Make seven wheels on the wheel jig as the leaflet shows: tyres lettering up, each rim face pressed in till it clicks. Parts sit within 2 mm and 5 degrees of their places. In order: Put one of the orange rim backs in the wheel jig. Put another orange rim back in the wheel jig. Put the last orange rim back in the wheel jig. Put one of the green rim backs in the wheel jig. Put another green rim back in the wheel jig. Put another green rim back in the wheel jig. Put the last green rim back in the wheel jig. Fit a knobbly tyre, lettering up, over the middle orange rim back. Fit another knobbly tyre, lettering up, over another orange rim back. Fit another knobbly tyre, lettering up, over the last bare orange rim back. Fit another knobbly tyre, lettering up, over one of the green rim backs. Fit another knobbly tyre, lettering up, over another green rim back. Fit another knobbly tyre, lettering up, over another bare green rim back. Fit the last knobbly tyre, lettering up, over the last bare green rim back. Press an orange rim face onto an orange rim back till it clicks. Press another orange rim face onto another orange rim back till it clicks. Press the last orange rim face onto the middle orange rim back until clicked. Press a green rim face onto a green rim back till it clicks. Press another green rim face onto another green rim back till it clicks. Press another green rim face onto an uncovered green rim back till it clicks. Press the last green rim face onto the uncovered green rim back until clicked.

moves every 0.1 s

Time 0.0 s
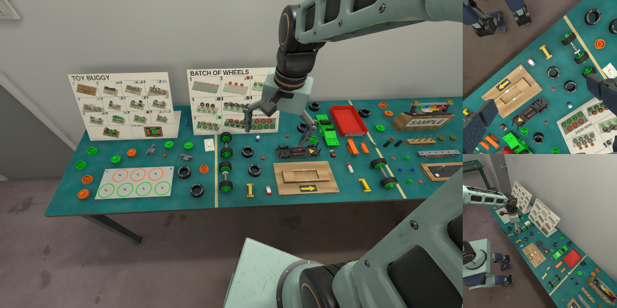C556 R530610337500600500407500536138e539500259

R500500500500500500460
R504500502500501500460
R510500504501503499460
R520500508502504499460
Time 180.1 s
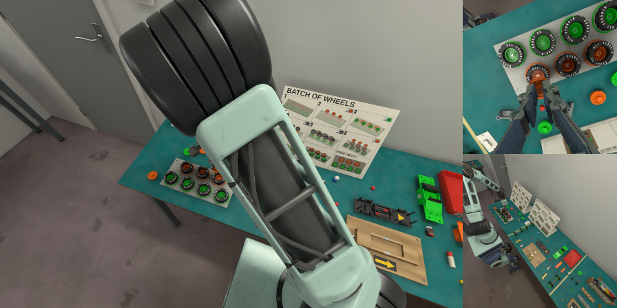C556 R487660345500600500411500545012e494525286

hold
hold
R502505500
R504512499
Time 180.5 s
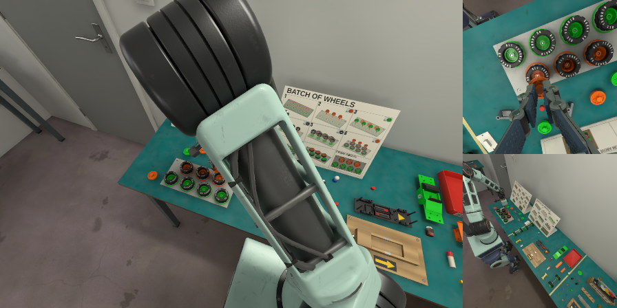C556 R487661345500600500411500545012e494525286

R504521499
R502526500
R501522501
R500514501
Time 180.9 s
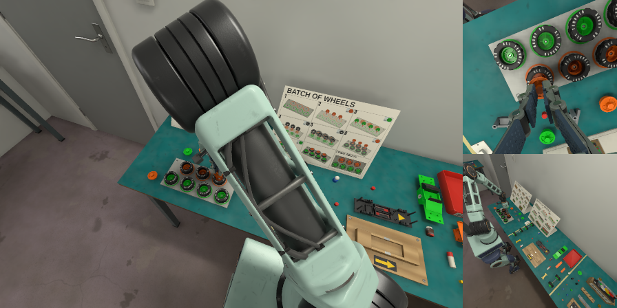C556 R488671344500600500411500545012e492530291

R500507500
R500502500
hold
hold
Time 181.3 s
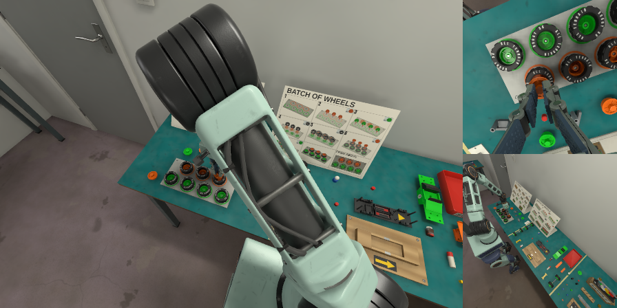C556 R488672345500600500411500545012e492531293

R500502499
R500505499
R501507499
R500507500
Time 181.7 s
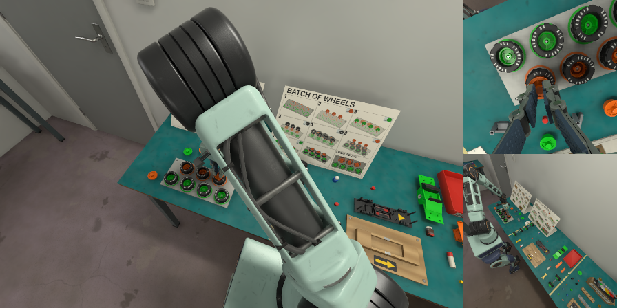C556 R488675344500600500411500545012e492532293

R500507500
R500507500
R500508500
R500508500
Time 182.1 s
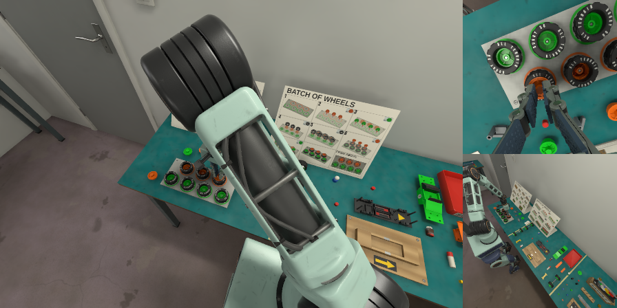C556 R488678344500600500411500545012e492534295

R500508500
R500508500
R500510500
R500512500
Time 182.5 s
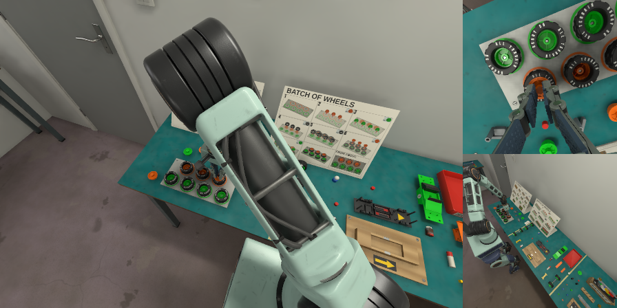C556 R488679345500600501411499545012e491535297

hold
hold
R500507499
R500502499
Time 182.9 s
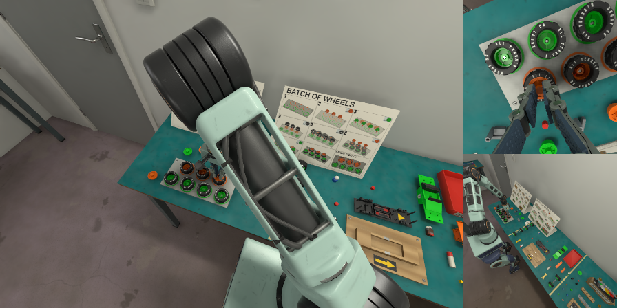C556 R488679345500600501411499545012e492535296

R500498499
R500495499
hold
hold
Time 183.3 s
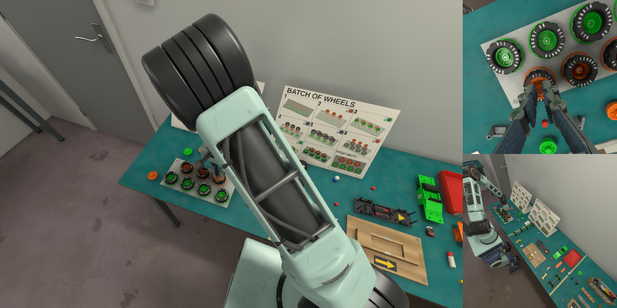C556 R488677344500600501411499545012e492534295

hold
R500503500
R500506500
R500505500
hold
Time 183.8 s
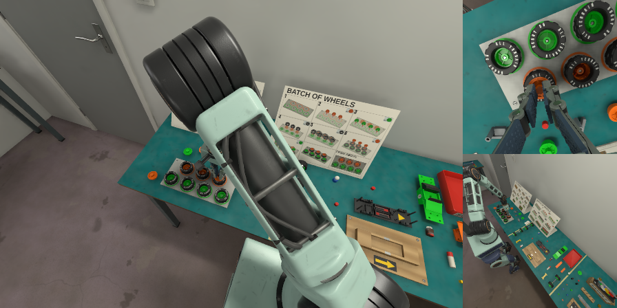C556 R488679344500600501411499545012e492535296

hold
R500502499499500500515
hold
hold
hold
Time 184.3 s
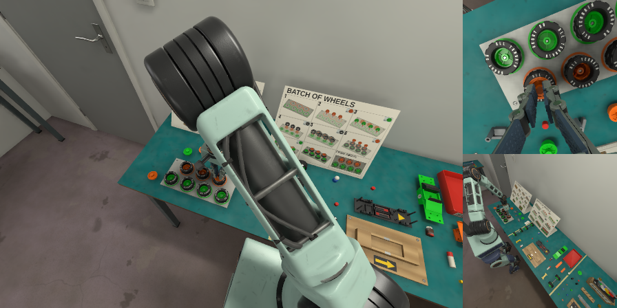C556 R488679344500600500411500545014e492535296

hold
R500500501
R500497501
R500492501
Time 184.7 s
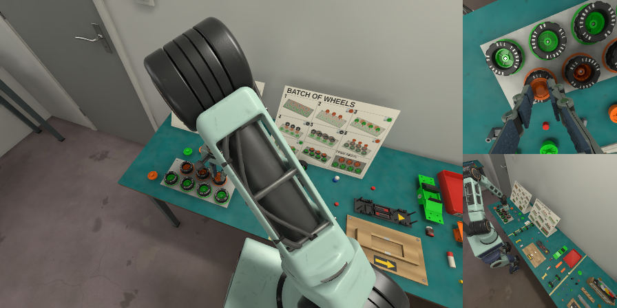C556 R488679344500600500411500545027e492535296

R497487506500503500500
R493485515500507500500
R487488526500509500500
R482494535500509500500e486519506
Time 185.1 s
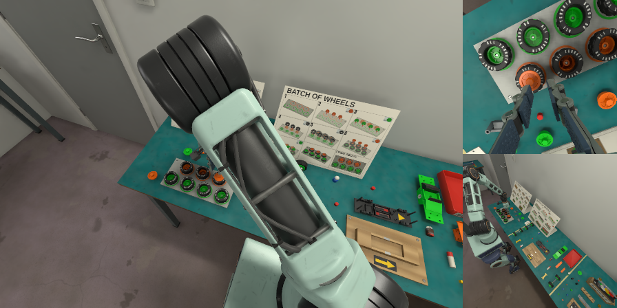C556 R485673351500600500415500552027e490535295

R480498541500510500500
R479500542500510500500
R480500542500510500500
R480501542500510500500
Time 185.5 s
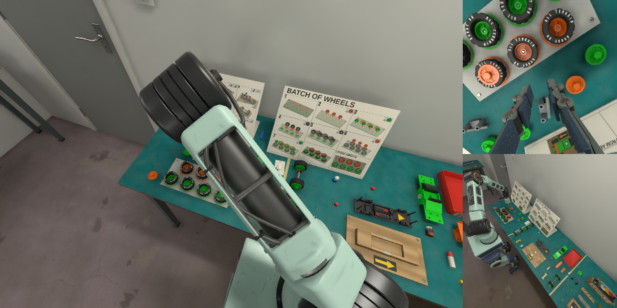C556 R476673369500600499424501565027e485548301

R482504538501509500500
R485510531501509500500
R489513520501509501500
R495513510501508501500
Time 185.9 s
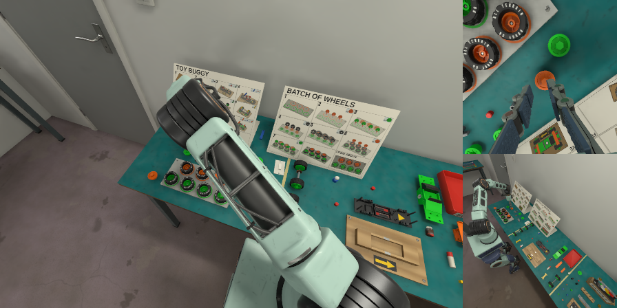C556 R469676382501600499434501575027e485562308

R499509504501505501500
hold
R500501500
hold
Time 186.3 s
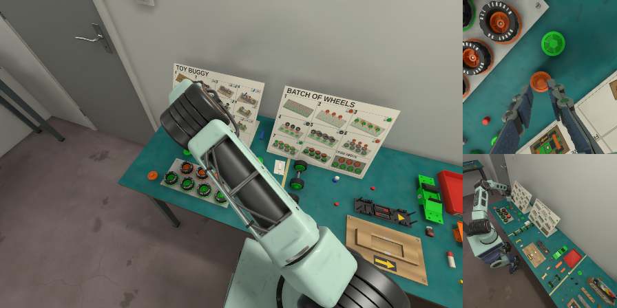C556 R469679383500600499437500578027e485564309

hold
R498504500
R497507499
R497508499
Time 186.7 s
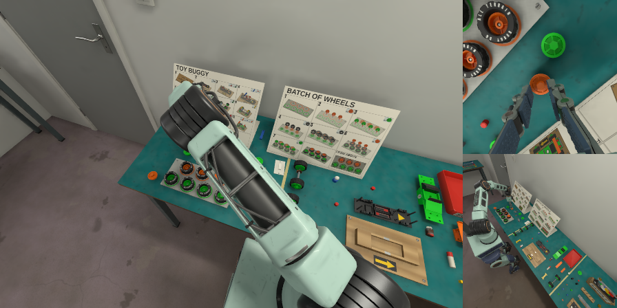C556 R468681383500600500437500578027e485565309

R498506500501499500500
R499507500
R500507500
R500505501
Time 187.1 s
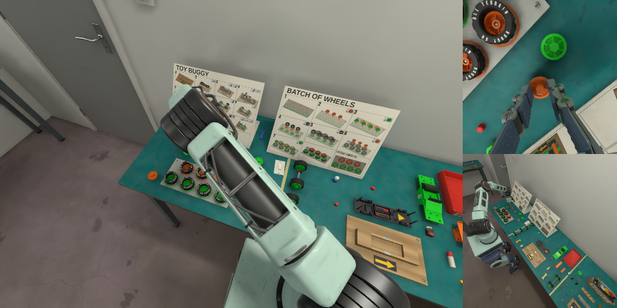C556 R468683383500600500436500577027e484567309

hold
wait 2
R500500500500500500480
hold
hold
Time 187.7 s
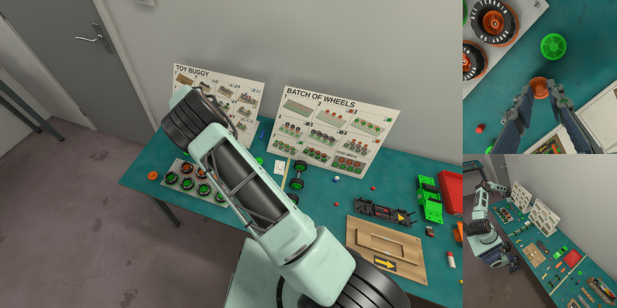C556 R468684383500600500436500577021e484567310

hold
hold
hold
hold
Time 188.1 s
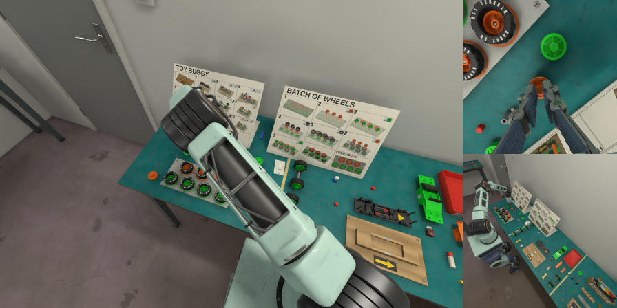C556 R468684383500600500436500577012e484567310

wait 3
R500495500
R500488499
R498479496500497500500
R495474491500494500500
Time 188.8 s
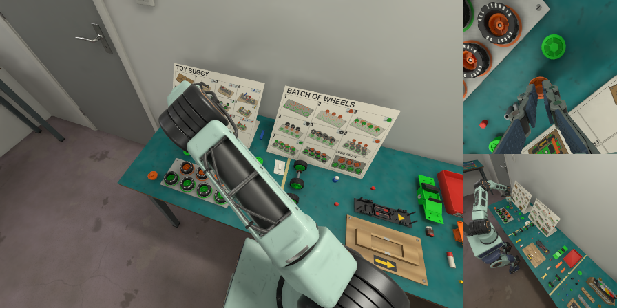C556 R468679382500600501435499576012e484563308

R488476481499493500500e492479482
R482482471499493499500
R478490465500493499500
R478496464500493500500
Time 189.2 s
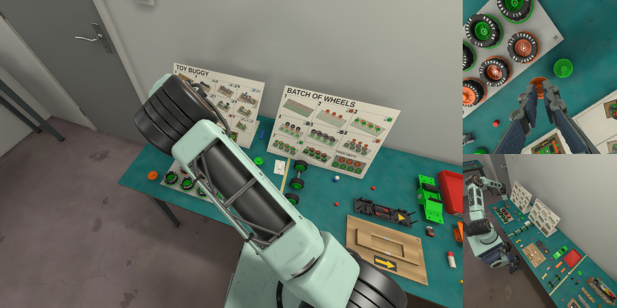C556 R461670371500600501427499569012e480553299

R480501467499493500500
R483503474499493500500
R489505483500495500500
R494505489500496500500
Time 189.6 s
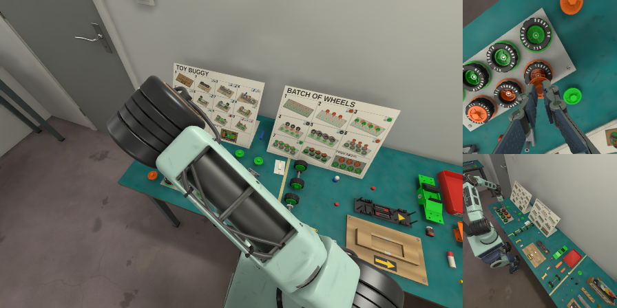C556 R453671359500600500421500561012e476549292

hold
R499501499499499500500
hold
hold
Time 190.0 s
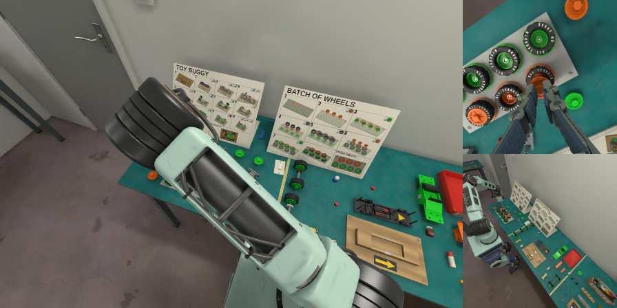C556 R453672358500600500419500559012e476549292

R499503500
R498506500
R498508500
R499507500
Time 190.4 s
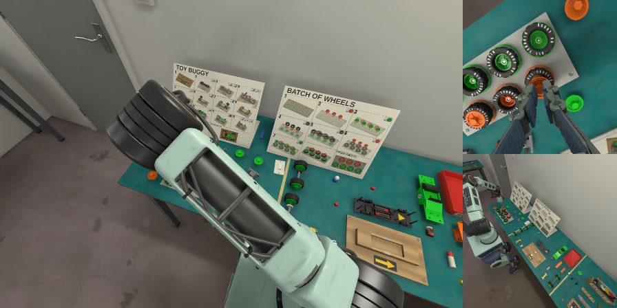C556 R452674358500600500419500559012e476551293

R500507500
R500508500
R500508500
R500507500
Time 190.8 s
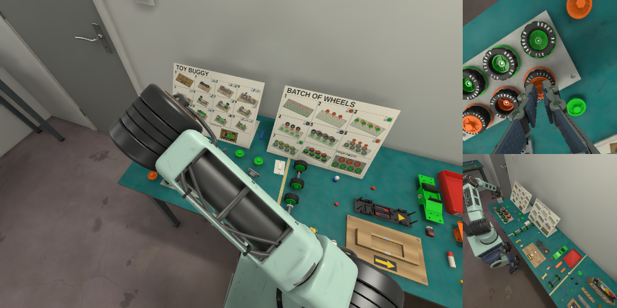C556 R452678358500600500419500559012e475553293

R501508500
R500509500
R500511500
R500513500
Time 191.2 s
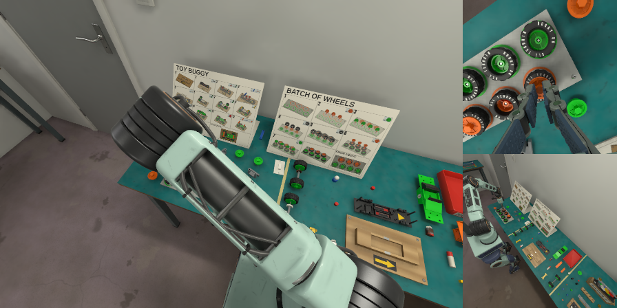C556 R452679359500600500419500559012e475554295

R500513500
R500512500
R500508500
R500504500
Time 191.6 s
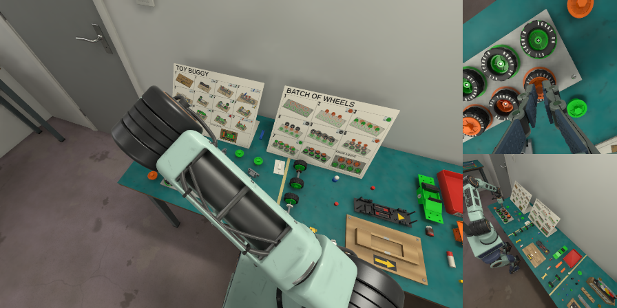C556 R452679359500600500419500559012e475554294

R500500500
R500497500
hold
hold
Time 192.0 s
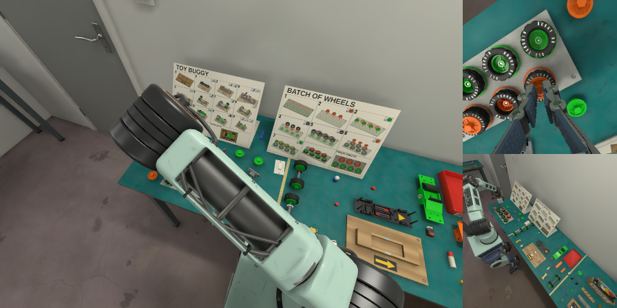C556 R452678358500600500419500559012e475553294

R500499500
hold
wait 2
R500502500
R500504500
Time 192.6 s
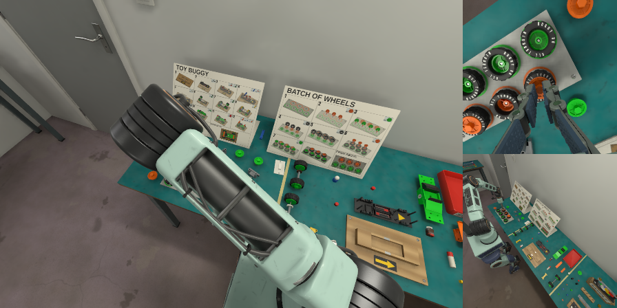C556 R452678358500600500419500559012e475553294

hold
hold
R500501500500500500515
hold
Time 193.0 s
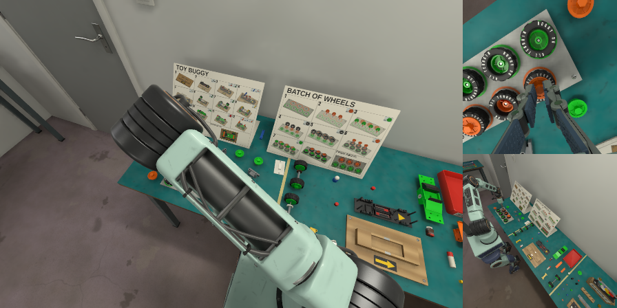C556 R452679358500600500419500559019e475553294

hold
hold
R500499500
R500494500
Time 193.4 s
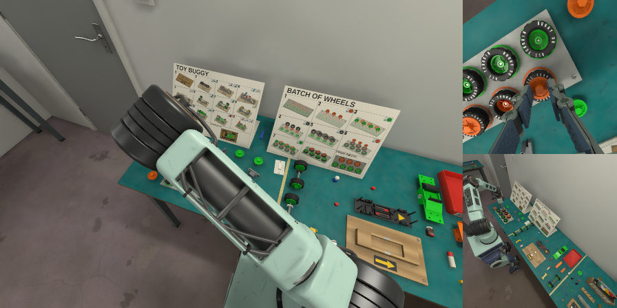C556 R452678358500600500419500559027e475553294

R498488500501499500500
R487486497501495500500
R474487494500492500500e492501490
R462491491500490499500
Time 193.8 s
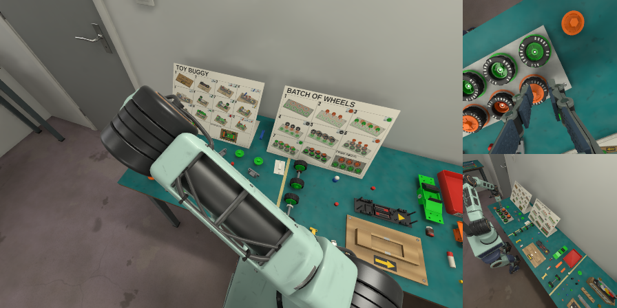C556 R444673356500600500415500552027e474552291

R455496489500490499500
R451500488500490500500
R453504489500491501500
R460508491500491501500
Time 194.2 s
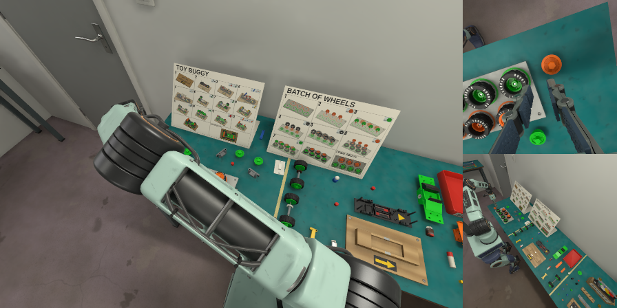C556 R424673352500600500408500539027e468560288

R469512493500491500500
R481513495500492500500
R492511498500494501500
R498506500
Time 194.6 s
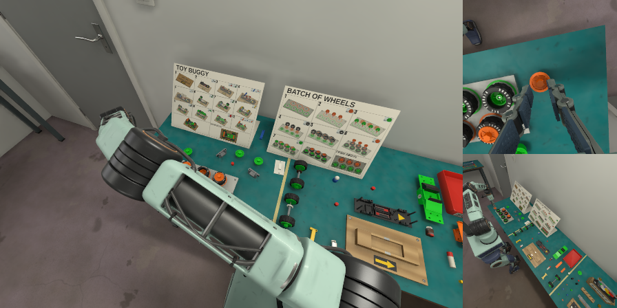C556 R417678350500600500404500529027e466568289

R499502500500499501500
hold
hold
R500506500
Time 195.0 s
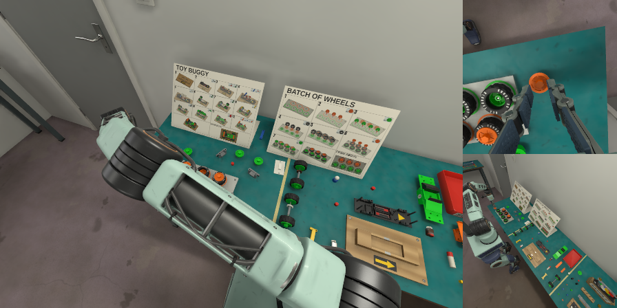C556 R417679350500600500404500529027e466568289

R500511499500501500500
R500512499
R500510500
R500506500
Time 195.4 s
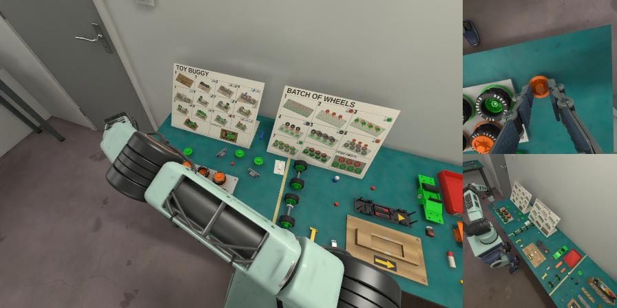C556 R417684350500600500405500530027e466571290

hold
hold
hold
R500500500500500500480
hold
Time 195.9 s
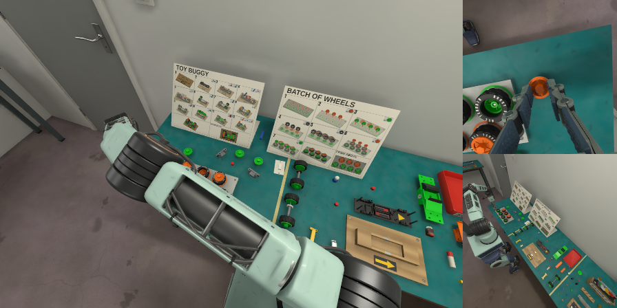C556 R417684349500600500405500530024e466572290

hold
hold
hold
hold
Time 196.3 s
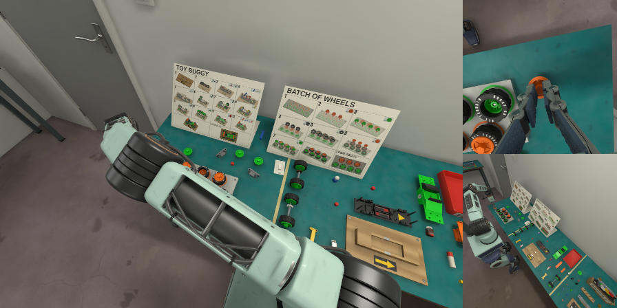C556 R417684349500600500405500530012e466572290

hold
hold
R500494500
R501487500
R505477500
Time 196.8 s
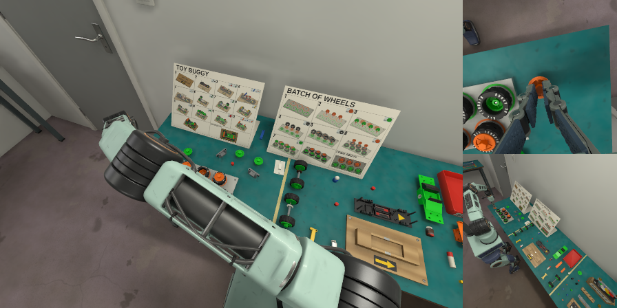C556 R417681349500600500405500530012e466569289

R512472500
R526473501e507467492
R539478502
R545486502
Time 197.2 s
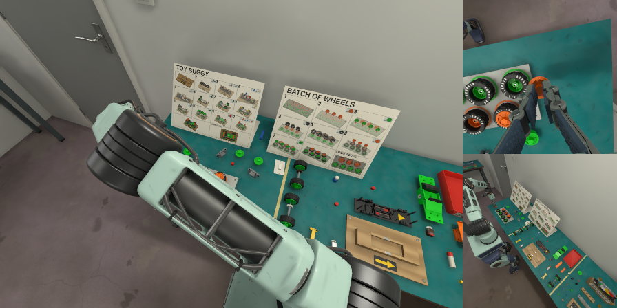C556 R427670350499600500405499530012e469555286

R548493502
R549498502
R550500503
R550502502
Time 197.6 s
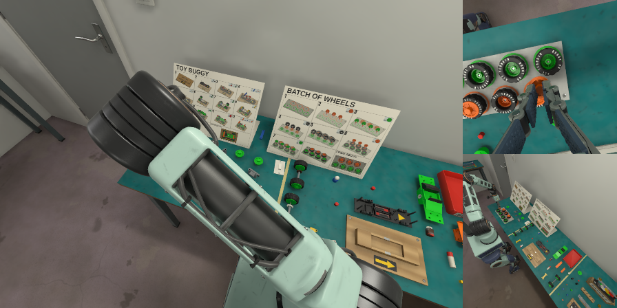C556 R449668351500600500405499530012e477543288

R547503502500500500500
R541505502
R534507502e509495506
R522508501e504500504
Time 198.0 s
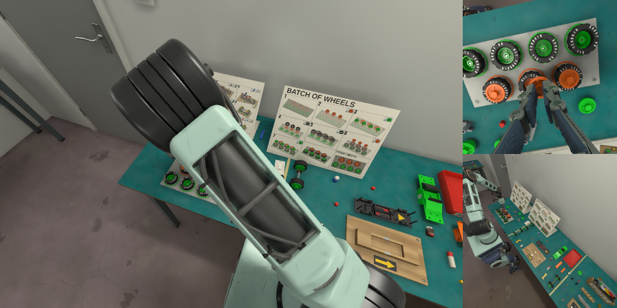C556 R467670351499600500404499530012e484538291

R511508500
R504505500
hold
hold
